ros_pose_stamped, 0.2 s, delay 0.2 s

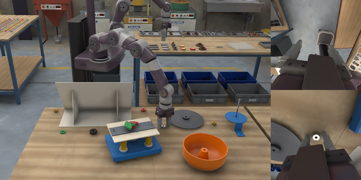R 507 -404 16, 0 0 -100, -80 -60 0, 46. L 400 301 333, 0 0 -100, 0 -100 0, 94. Base. Camera 625 -1752 914, -19 87 -45, 98 22 2
right_pose: {position: {x: 0.5072, y: -0.4039, z: 0.0161}, orientation: {x: 0.895, y: -0.445, z: 0.000, w: 0.001}}
right_gripper: {position: 0.0463}
left_pose: {position: {x: 0.4001, y: 0.3011, z: 0.3326}, orientation: {x: -1.000, y: 0.000, z: 0.001, w: 0.000}}
left_gripper: {position: 0.0940}
base: {forward: 0.0000, left: 0.0000, turn_left: 0.000}

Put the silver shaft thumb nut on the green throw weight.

right_pose: {position: {x: 0.5071, y: -0.4039, z: 0.0159}, orientation: {x: 0.895, y: -0.445, z: -0.001, w: 0.001}}
right_gripper: {position: 0.0000}
left_pose: {position: {x: 0.4000, y: 0.3011, z: 0.3326}, orientation: {x: -1.000, y: 0.000, z: 0.001, w: 0.001}}
base: {forward: 0.0001, left: 0.0000, turn_left: 0.000}
